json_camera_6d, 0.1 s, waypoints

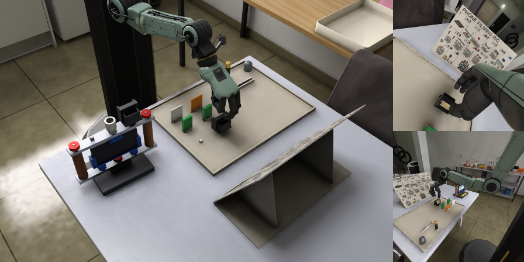R 88 -74 1336, -3 68 73, 63 58 -52, 41, tips 19 26 148, 30 86 150, 8 86 150, -13 48 79. Base. Camera 1778, 1 -70 -71
{"arm": {"position": [0.088, -0.074, 1.336], "rotation": [0.779, -0.439, 0.448, 0.626, 0.584, -0.517], "gripper": 0.041, "thumb": [0.019, 0.026, 0.148], "index": [0.030, 0.086, 0.150], "middle": [0.008, 0.086, 0.150], "ring": [-0.013, 0.048, 0.079]}, "base": [0.000, 0.000, 0.000]}

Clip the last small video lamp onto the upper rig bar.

{"arm": {"position": [0.090, -0.069, 1.343], "rotation": [0.778, -0.444, 0.444, 0.627, 0.578, -0.521], "gripper": 0.043, "thumb": [0.019, 0.026, 0.148], "index": [0.030, 0.086, 0.150], "middle": [0.008, 0.086, 0.150], "ring": [-0.013, 0.048, 0.080]}, "base": [0.000, 0.000, 0.000]}
